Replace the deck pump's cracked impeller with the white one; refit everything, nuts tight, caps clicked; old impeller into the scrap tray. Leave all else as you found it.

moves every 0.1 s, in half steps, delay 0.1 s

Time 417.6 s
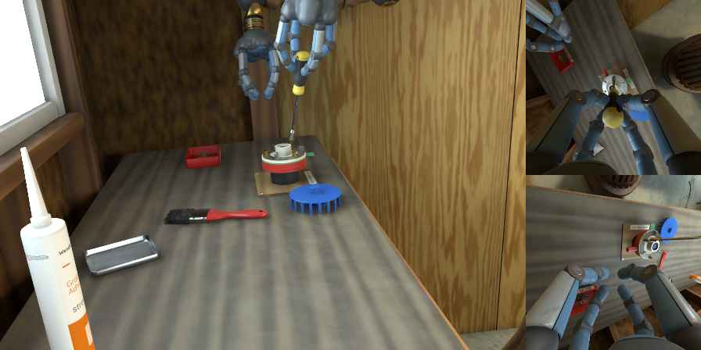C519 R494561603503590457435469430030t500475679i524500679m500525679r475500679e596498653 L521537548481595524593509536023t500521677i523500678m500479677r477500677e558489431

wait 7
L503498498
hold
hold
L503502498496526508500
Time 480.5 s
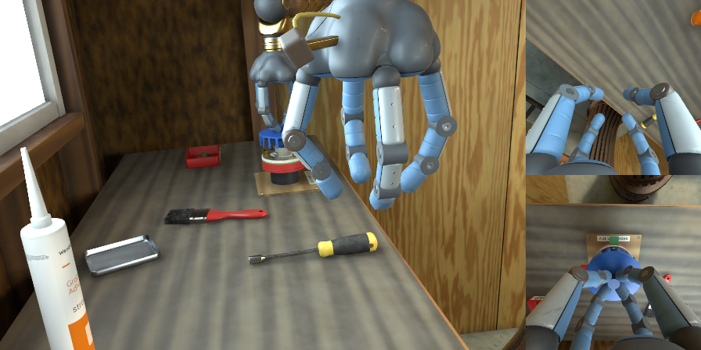C519 R506573551500600499436499423017t500482678i519500678m500519678r482500677e570498635 L526546370500600500400500493056t500538679i537500679m500462679r462500679e625474336

Rt500512493i482500490m501482490r516499491
hold
hold
hold
hold
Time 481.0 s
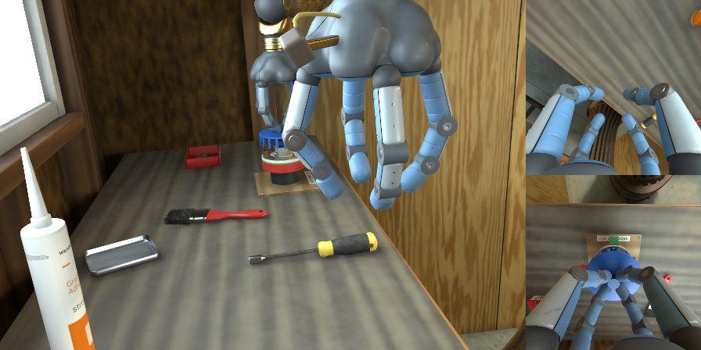C519 R506573551500600500436499423018t500482678i519500678m500519678r482500677e570497635 L526546370500600500400500493056t500538679i537500679m500462679r462500679e625474336

hold
R503502500
R503506500
R503508500
R501504502
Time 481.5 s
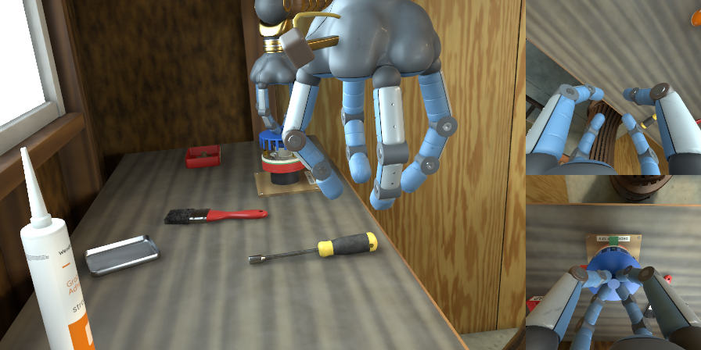C519 R506574551500600500436499423018t500482678i519500678m500519678r482500677e570498634 L526546370500600500400500493056t500538679i537500679m500462679r462500679e625474336

R501502502
R503500500
hold
R504498502
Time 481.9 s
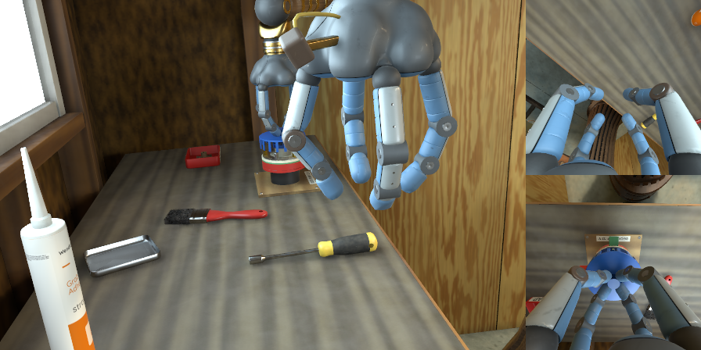C519 R506575551500600500436499423018t500482678i519500678m500519678r482500677e570499634 L526546370500600500400500493056t500538679i537500679m500462679r462500679e625474336

hold
R502500503
R501502502
R501504502
